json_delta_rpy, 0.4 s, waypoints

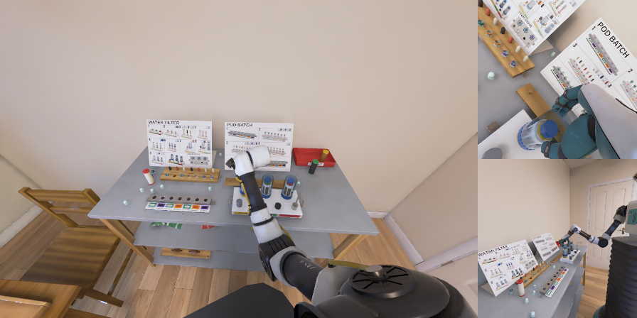R 556 -263 170, -1 -1 -100, 99 -12 -1, 49, tips 15 14 124, 24 78 125, 6 78 125, -10 43 56, -22 42 51. Base. Head -22 40. Camera 71 -36 723, 71 -29 -64, -38 -93 0

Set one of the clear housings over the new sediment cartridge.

{"arm": {"position": {"x": 0.2, "y": 0.2, "z": -2.7}, "rotation": {"roll": 0.0, "pitch": -0.1, "yaw": 0.0}, "grip": 0.36, "thumb": {"thumb_x": 2.0, "thumb_y": 36.0, "thumb_z": -10.0}, "index": {"index_x": -2.0, "index_y": -19.5, "index_z": -4.0}, "middle": {"middle_x": 1.0, "middle_y": -18.0, "middle_z": -5.0}, "ring": {"ring_x": -0.1, "ring_y": 0.2, "ring_z": -0.2}, "little": {"little_x": 0.4, "little_y": 0.0, "little_z": 0.0}}, "head": {"pan": -0.1, "tilt": 0.0}}
